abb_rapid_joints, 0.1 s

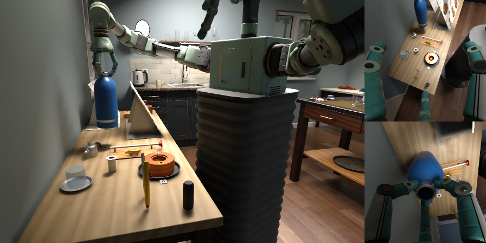R joints 110 57 -87 88 -136 142 46, 493 -392 337, 0 -1 -100, -37 93 -1, 32, tips 0 -23 146, 21 12 146, -21 12 146. L joints 95 41 -38 94 -102 122 -125, 446 142 514, 5 -74 -67, -91 -31 28, 142, tips 0 82 147, 71 -41 147, -71 -41 147. Torso joints 434. Base. Camera 811 599 391, -58 -77 -26, -80 60 1
T_ROB_R: MoveAbsJ [109.7,56.7,-86.8,87.7,-135.7,141.8,45.8], vmax, fine, tool0;
T_ROB_R: g_MoveTo 31.5;
T_ROB_R: Set_thumb [0.0,-22.7,146.2];
T_ROB_R: Set_index [21.1,12.3,146.1];
T_ROB_R: Set_middle [-21.0,11.9,145.8];
T_ROB_L: MoveAbsJ [94.9,40.9,-38.4,94.1,-101.8,122.3,-125.0], vmax, fine, tool0;
T_ROB_L: g_MoveTo 142.1;
T_ROB_L: Set_thumb [0.0,82.0,146.6];
T_ROB_L: Set_index [71.1,-41.0,146.5];
T_ROB_L: Set_middle [-71.1,-41.0,146.5];
Set_torso [434.4];
Set_base [0.0,0.0,0.0];

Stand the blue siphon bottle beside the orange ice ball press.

T_ROB_R: MoveAbsJ [114.4,54.6,-87.8,93.2,-131.4,144.4,50.2], vmax, fine, tool0;
T_ROB_R: g_MoveTo 16.9;
T_ROB_R: Set_thumb [0.0,-5.7,138.2];
T_ROB_R: Set_index [0.7,-0.3,134.6];
T_ROB_R: Set_middle [-0.6,-0.5,134.4];
T_ROB_L: MoveAbsJ [94.9,41.0,-38.4,94.2,-101.7,122.3,-124.9], vmax, fine, tool0;
Set_base [-0.1,0.0,0.0];
